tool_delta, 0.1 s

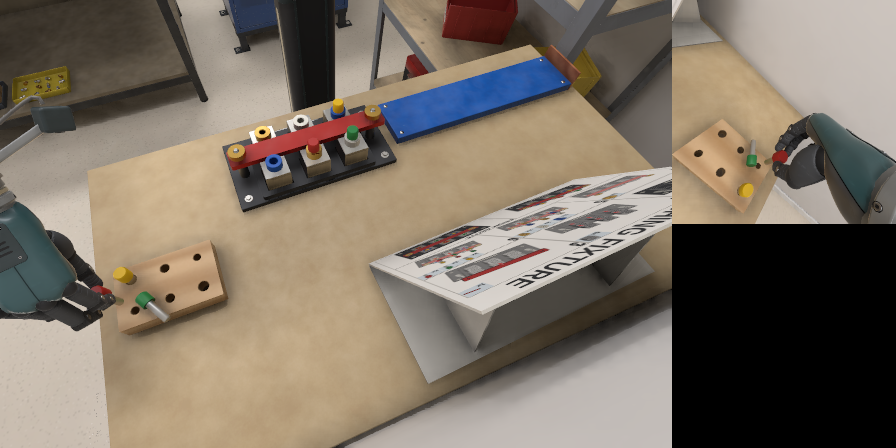R -291 415 121, 1 100 -1, 53 -1 -85, 13, tips 15 33 124, 23 61 125, 6 61 125, -9 40 61, -21 39 55. Base. Camera 1386, 0 89 46, 100 0 0

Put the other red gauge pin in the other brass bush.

R537479478501500487488t501511497i499494498m500495498r499500497l500500499 B500500500
